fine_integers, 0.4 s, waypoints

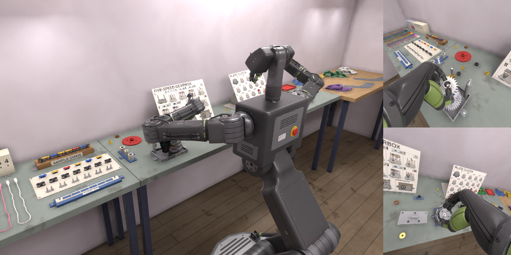R 461 -430 322, 9 16 -98, 87 -50 0, 30, tips 15 24 125, 24 69 125, 7 69 125, -10 40 66, -21 39 59. L 506 161 146, 44 -23 -87, -49 -87 -1, 10, tips 18 -29 107, 18 -64 108, 6 -45 63, -10 -43 56, -22 -42 51. Base. Camera -594 923 769, 71 -57 -42, -63 -78 -1
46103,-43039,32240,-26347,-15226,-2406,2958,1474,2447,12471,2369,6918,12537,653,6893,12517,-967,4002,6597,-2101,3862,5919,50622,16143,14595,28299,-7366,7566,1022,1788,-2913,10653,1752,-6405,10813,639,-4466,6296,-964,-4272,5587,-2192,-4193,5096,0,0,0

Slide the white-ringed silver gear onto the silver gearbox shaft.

46125,-43058,32266,-26347,-15230,-2422,2967,1471,2389,12406,2374,6942,12582,653,6870,12482,-972,4012,6531,-2076,3863,5919,50657,16140,10879,28297,-7354,7566,0,1878,-3961,10154,1949,-5365,10282,641,-4474,6298,-972,-4293,5573,-2145,-4144,5114,8,0,-1
